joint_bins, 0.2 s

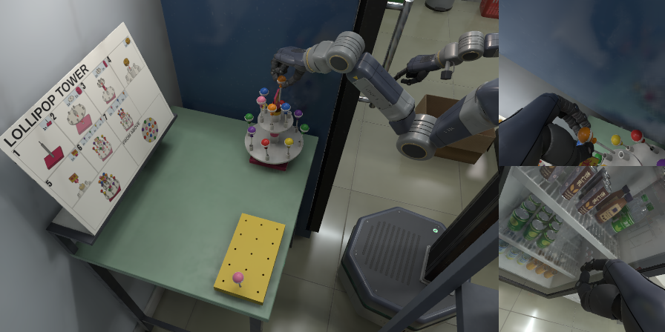R joints -30 -53 25 126 -5 -44 22, 261 -311 855, -2 -21 -98, 100 -7 0, 0, tips 33 78 95, 29 110 122, 6 40 64, -10 37 59, -22 38 55. L joints -27 33 27 99 1 -75 -33, 597 122 1054, 36 7 -93, -85 44 -30, 15, tips 15 -31 124, 24 -62 125, 6 -60 125, -10 -43 56, -22 -42 51. Torso joints 660. Base. Camera 303 864 1652, 30 -55 -78, -89 -46 -1

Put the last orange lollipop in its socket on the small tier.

128 128 128 128 128 128 128 0 128 128 128 128 128 128 128 128 128 128 128 128 128 128 128 129 128 128 128 129 128 127 2 128 128 128 128 128 128 128 128 128 128 128 128 128 128 128 128 128 128 128
